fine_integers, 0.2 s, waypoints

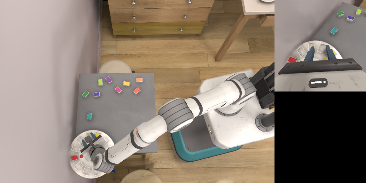R 754 22 845, 30 -63 -71, -90 -44 1, 40. Base. Camera 570 260 2072, -7 -32 -95, -97 24 0
75384,2183,84456,21913,-13606,8905,4006,0,0,0

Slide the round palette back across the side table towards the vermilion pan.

75303,2209,84122,21927,-13611,8945,4006,3,0,0
